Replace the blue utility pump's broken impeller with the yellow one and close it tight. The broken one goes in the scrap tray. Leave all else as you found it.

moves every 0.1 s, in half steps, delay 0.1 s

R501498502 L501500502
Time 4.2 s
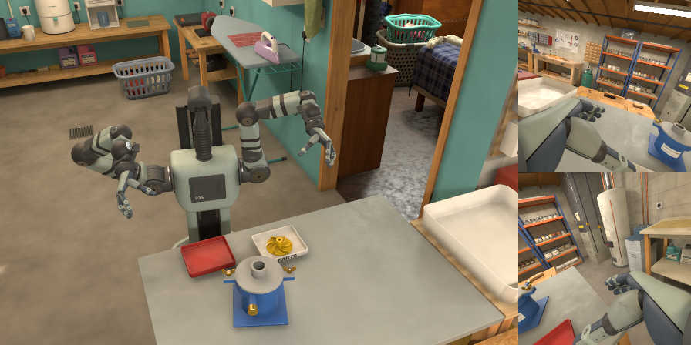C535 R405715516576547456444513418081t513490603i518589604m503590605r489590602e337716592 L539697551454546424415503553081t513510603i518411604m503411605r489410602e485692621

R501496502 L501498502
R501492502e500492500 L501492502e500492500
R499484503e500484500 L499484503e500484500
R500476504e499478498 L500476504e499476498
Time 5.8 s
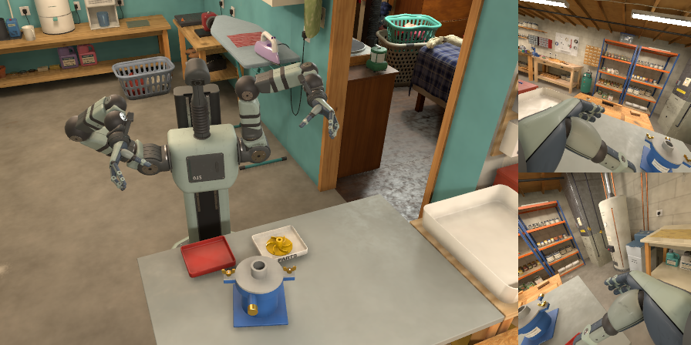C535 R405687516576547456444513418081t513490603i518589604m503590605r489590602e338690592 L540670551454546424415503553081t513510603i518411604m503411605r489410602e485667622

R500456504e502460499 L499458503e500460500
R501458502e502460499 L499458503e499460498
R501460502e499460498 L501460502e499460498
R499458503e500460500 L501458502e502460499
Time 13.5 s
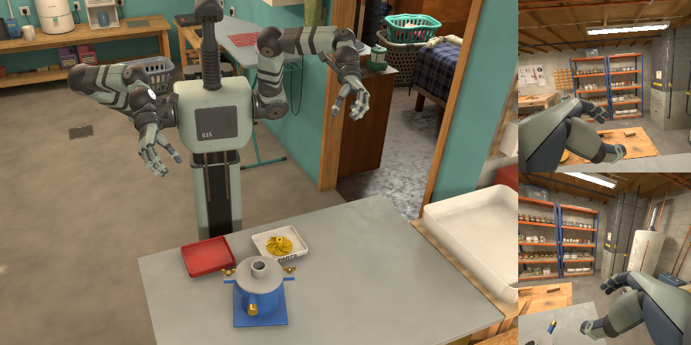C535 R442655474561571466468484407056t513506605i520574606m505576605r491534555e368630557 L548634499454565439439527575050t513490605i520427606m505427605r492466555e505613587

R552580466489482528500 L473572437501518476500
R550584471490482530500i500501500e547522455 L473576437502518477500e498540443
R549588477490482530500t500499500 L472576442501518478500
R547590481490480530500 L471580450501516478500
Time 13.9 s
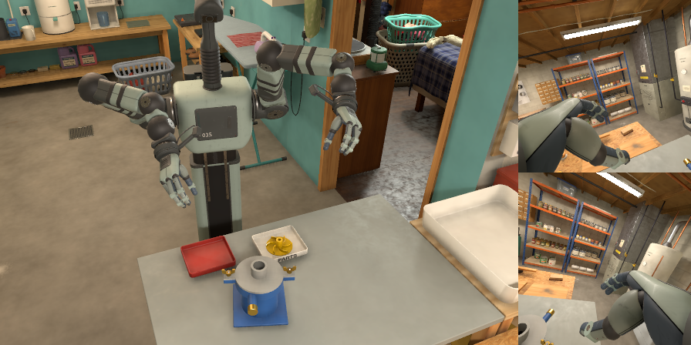C535 R453674466549582469486472405059t513504604i520575605m505576605r491534556e378633547 L542651485459574447456535583060t513497605i520425606m505425605r492466555e505620575

R543588485490480530500 L468582456501516476500e501530464
R541586491490482530500 L467584462501518476500e507526472
R539586495490482530500 L467586466502518477500e513524475
R534584498490482530500 L466588467502518477500e513526475
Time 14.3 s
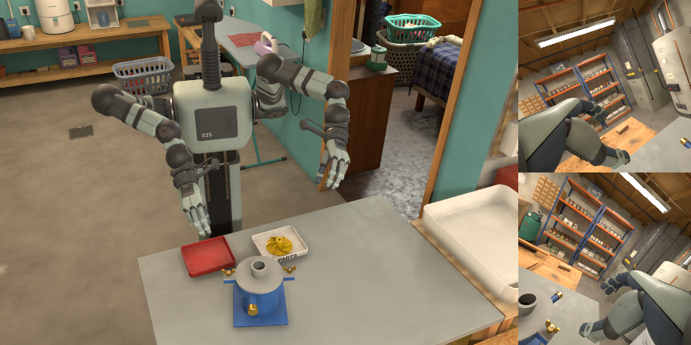C535 R462694463533589469507465407060t513503604i520576605m505576605r491534556e389638539 L535671475465581453475541588060t513497605i520425606m505425605r492466555e505627567

R531582500490482530500 L466588467501518476500e514530473
R526574500491482527500 L464590473501518476500e513532471
R521562504492484521500 L463592478502520473500e509538469
R515542505495490515500 L464592484502522473500e504542469
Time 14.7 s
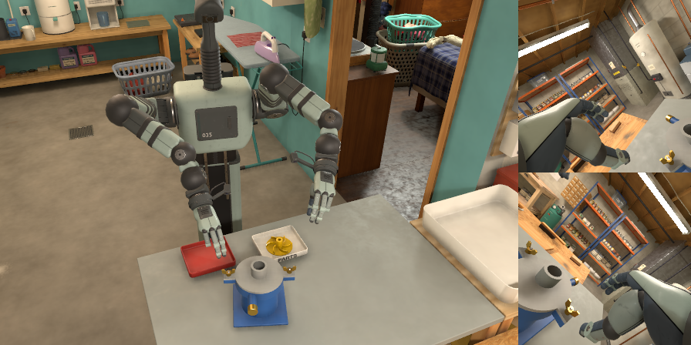C535 R468712462518592466528462412060t513503604i520576605m505576605r491534556e399644534 L528691468474587458495542591060t513497605i520425606m505425605r492466555e507633562

R507524503496494509500 L463592490502520473500e506542471
R502508503 L467584492501518476500e509536476
R500502504 L472570493502516477500e505536478
R499498503500500500500 L481548495502512485500e504528483
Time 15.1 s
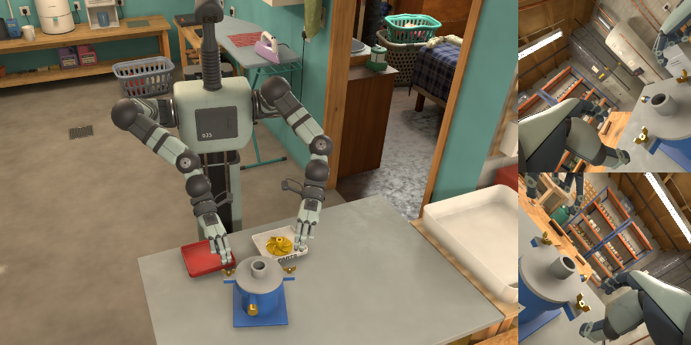C535 R469717462514593465533462414060t513503604i520576605m505576605r491534556e403646533 L521711465486592463517539590060t513497605i520425606m505425605r492466555e508640557

L487530498501508490500e504520488
L494512501e506510494
hold
hold
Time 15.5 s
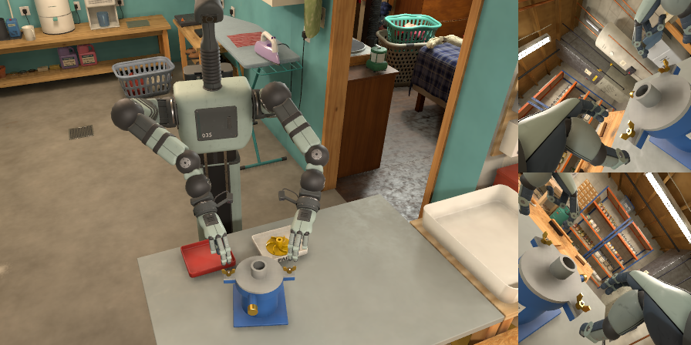C535 R469717462514593465533462414060t513503604i520576605m505576605r491534556e403646533 L519717464490593464525537589060t513497605i520425606m505425605r492466555e508644555

L499498503
hold
R499498503 L499498503
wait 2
Lm498513500
Lm497512503
R499498503 Lm498520495
Lm500519494
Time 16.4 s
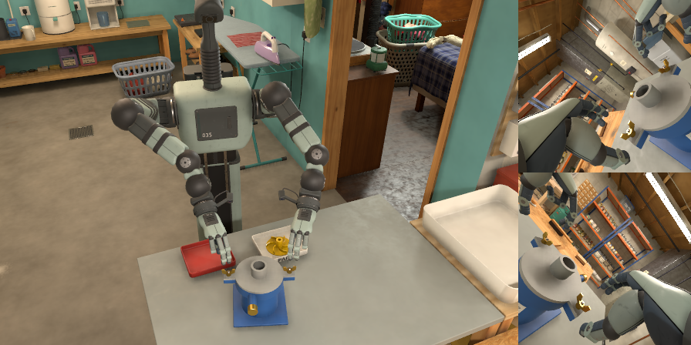C535 R469717462514593465533462414060t513503604i520576605m505576605r491534556e403646533 L519717465490593464524537590055t513497605i520425606m503435607r492466555e508644555

Lm501519492
Lm501517490
Lm501516489
Lm501514488
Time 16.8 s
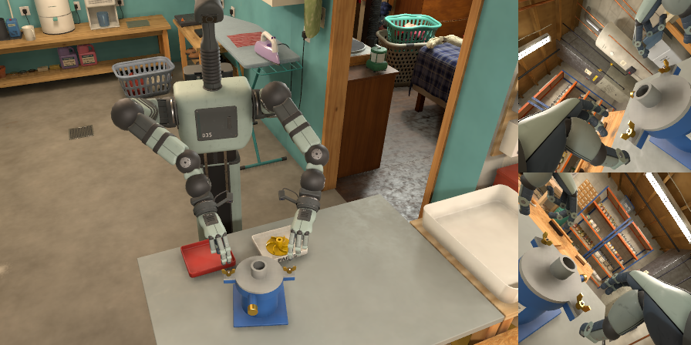C535 R469717462514593465533462414060t513503604i520576605m505576605r491534556e403646533 L519717465490593464524537590043t513497605i520425606m504459596r492466555e508644555

R499498503 Lm501512487
Lm500511486
Lm500509486
Lm500505488
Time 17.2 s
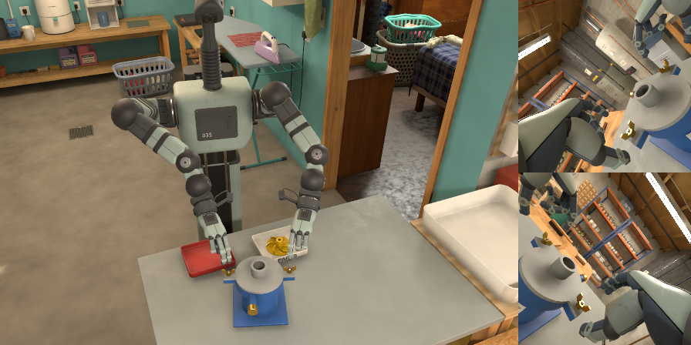C535 R469717462514593465533462414060t513503604i520576605m505576605r491534556e403646533 L519717465490593464524537590035t513497605i520425606m505474579r492466555e508644555

Rm498494500 Lm500501491
Rm498485500 Lm500499493
Rm498486501 Lm500498494
Rm500481494 Lm500498495
